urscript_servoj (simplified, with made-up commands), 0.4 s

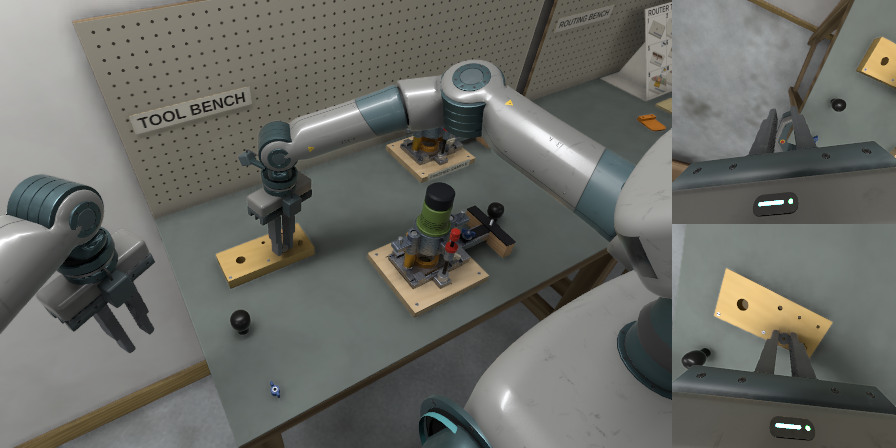R joints 97 0 -109 72 -76 71 51, 651 100 45, 0 6 -100, 29 -96 -6, 20. L joints 102 71 -91 119 99 -97 -102, 487 406 170, 0 0 -100, 49 -87 0, 26. Torso joints 684. Base. Camera 38 309 761, 61 -34 -71, -49 -87 0
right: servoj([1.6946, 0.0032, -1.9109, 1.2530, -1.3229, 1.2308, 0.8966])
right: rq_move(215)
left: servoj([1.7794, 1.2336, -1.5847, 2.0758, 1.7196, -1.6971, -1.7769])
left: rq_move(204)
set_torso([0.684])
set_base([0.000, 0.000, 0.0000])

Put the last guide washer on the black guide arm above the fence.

right: servoj([1.7217, 0.0131, -1.8975, 1.2684, -1.3078, 1.2531, 0.9000])
right: rq_move(255)
left: servoj([1.7799, 1.2336, -1.5845, 2.0772, 1.7197, -1.6974, -1.7755])
set_base([0.000, 0.000, -0.0006])
